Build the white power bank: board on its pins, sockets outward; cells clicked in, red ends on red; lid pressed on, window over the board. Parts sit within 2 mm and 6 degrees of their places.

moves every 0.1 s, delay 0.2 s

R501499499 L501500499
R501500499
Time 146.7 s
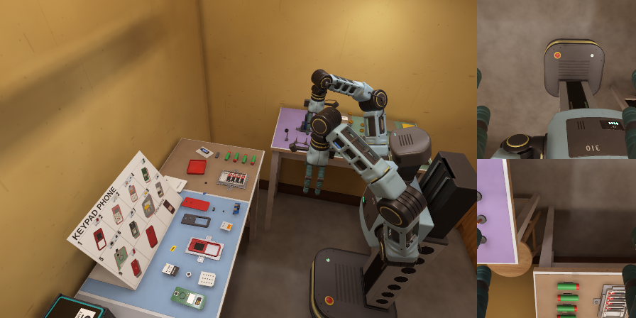C542 R582679511500600500479500402112t519434631i519566631m481566631r481434631e650656525 L559664412500600500521500598112t519566631i519434631m481434631r481566631e608647367

hold
Re500497502 Le500496498
L501500499
Re502493504 Le502489494
Re502491505 Le502487492
Re503489506 Le502484491
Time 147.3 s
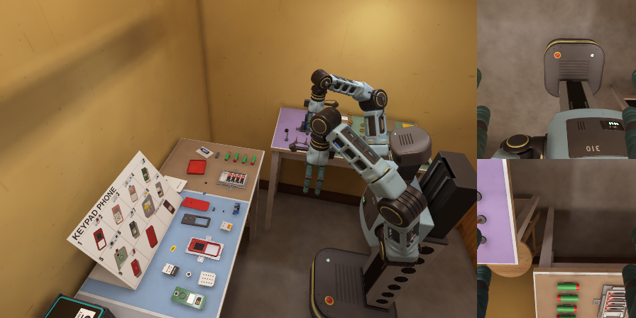C542 R582679511500600500479500402112t519434631i519566631m481566631r481434631e650655525 L559664412500600500521500598112t519566631i519434631m481434631r481566631e609646366

Re503488507 Le502483491
R501500499e503487507 Le502482491
Re503486508 L501500499e502480490
Re503484508 Le502479490
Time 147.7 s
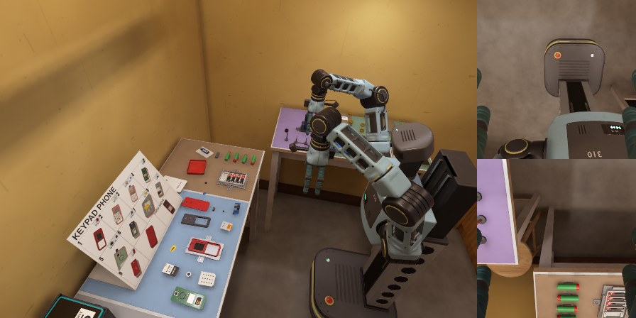C542 R582679511500600500479500402112t519434631i519566631m481566631r481434631e651652527 L559664412500600500521500598112t519566631i519434631m481434631r481566631e609642364

Re503483508 Le502477490
Re503482508 L501500499e501476490
Re503481509 Le500475490
Re502481509 Le500474490
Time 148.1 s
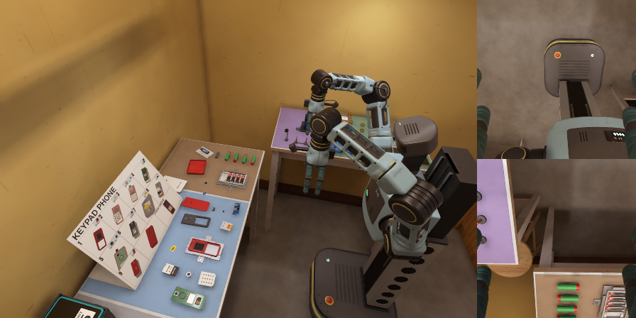C542 R582679511500600500478500402112t519434631i519566631m481566631r481434631e653646530 L559664412500600500521500598112t519566631i519434631m481434631r481566631e610633360

Re502480509 Le500474491
Re501480508 Le500474492
Re501480508 Le499474493
Re501480508 Le499474493
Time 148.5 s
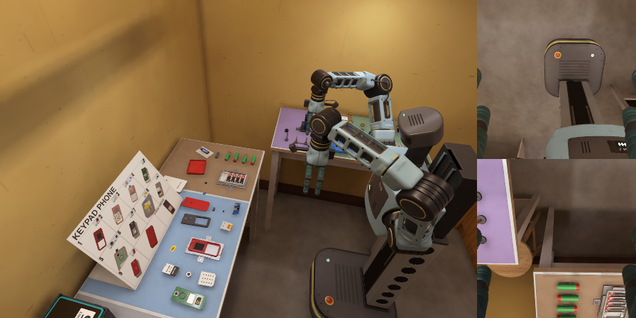C542 R582679511500600500479500402112t519434631i519566631m481566631r481434631e653641532 L559664412500600500521500598112t519566631i519434631m481434631r481566631e610626357

Re500480507 Le498474494
Re500480507 Le497475495
Re499480506 Le497475495
Re499480506 Le497475496
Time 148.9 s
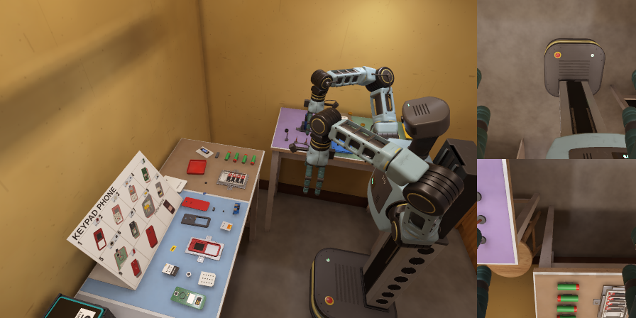C542 R582679511500600500479500402112t519434631i519566631m481566631r481434631e654635535 L559664412500600500521500598112t519566631i519434631m481434631r481566631e610618355

Re499480506 Le497475497
Re498480506 Le496475497
Re498480506 L501499499e496475498
Re497479505 Le495475499
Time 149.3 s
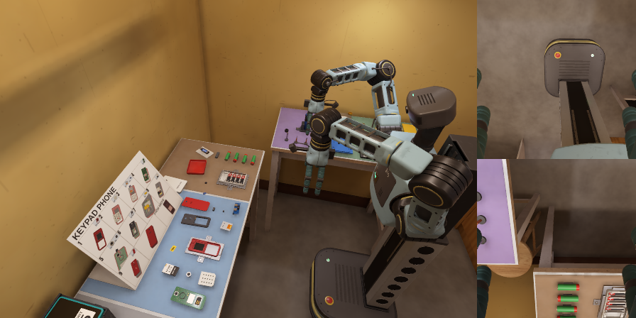C542 R582679511500600500478500402112t519434631i519566631m481566631r481434631e654628537 L559664412500600500521500598112t519566631i519434631m481434631r481566631e609609354

Re497479505 Le495475499
Re497479505 Le495475500
Re496480504 L501499499e495476500
R501499499e496483504 Le495479501
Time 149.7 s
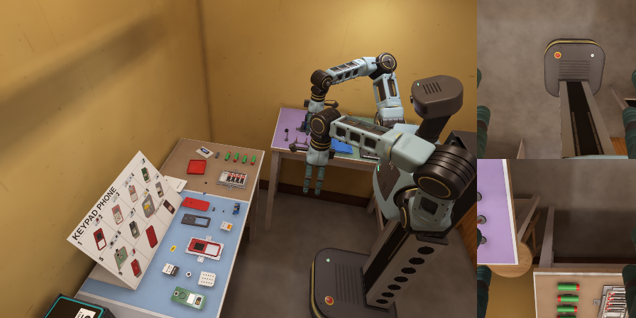C542 R582679511500600500479500402112t519434631i519566631m481566631r481434631e653621539 L559664412500600500521500598112t519566631i519434631m481434631r481566631e608601353

Re497486503 Le496483501
R501498499e497488502 Le496486501
Re498490501
Re498492501 Le497491501
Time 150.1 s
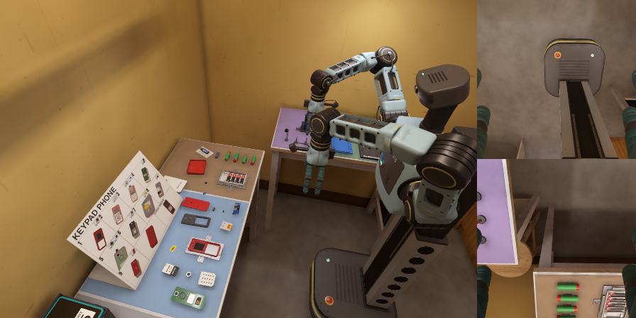C542 R582679511500600500479500402112t519434631i519566631m481566631r481434631e652615540 L559664412500600500521500598112t519566631i519434631m481434631r481566631e607594353

L501498499
hold
hold
L501499499
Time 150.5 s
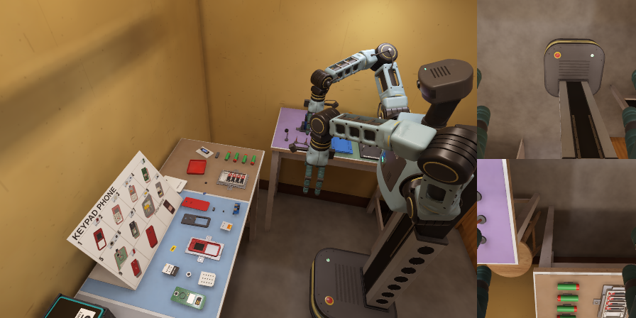C542 R582679511500600500479500402112t519434631i519566631m481566631r481434631e652613541 L559664412500600500521500598112t519566631i519434631m481434631r481566631e606591353

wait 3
B504504504
B512510509
B520517515
B527523521
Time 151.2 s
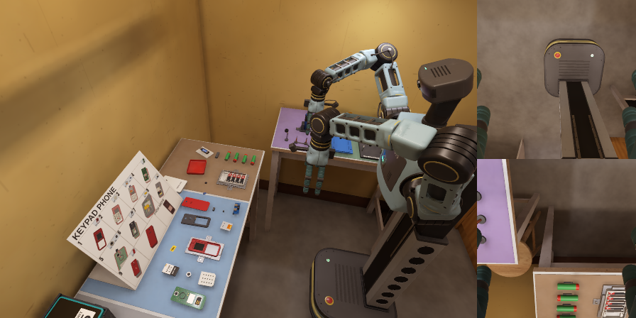C542 R581679511500600500479500402112t519434631i519566631m481566631r481434631e651613540 L559664411500600500521500598112t519566631i519434631m481434631r481566631e605591353

B534529527
B540534532
B544538536
B548542539
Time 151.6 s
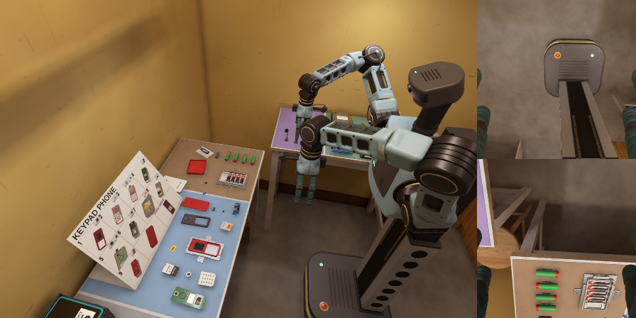C542 R564679499500600500485500401112t519434631i519566631m481566631r481434631e631612532 L548664399500600500515500599112t519566631i519434631m481434631r481566631e597591343

B551545542
B553547543
B553547544
B552547543
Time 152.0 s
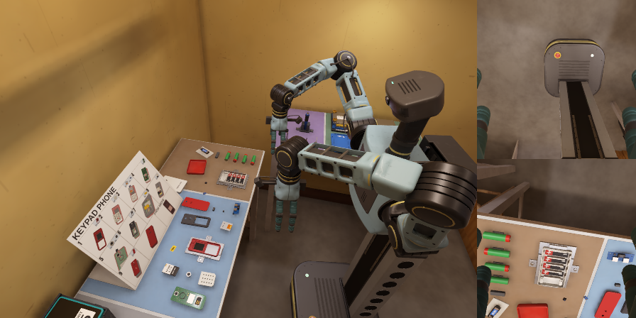C542 R529679471500600500497500400112t519434631i519566631m481566631r481434631e587612510 L526664369500600500502500600112t519566631i519434631m481434631r481566631e581591317

B550545541
B548542539
B544538536
B539534532
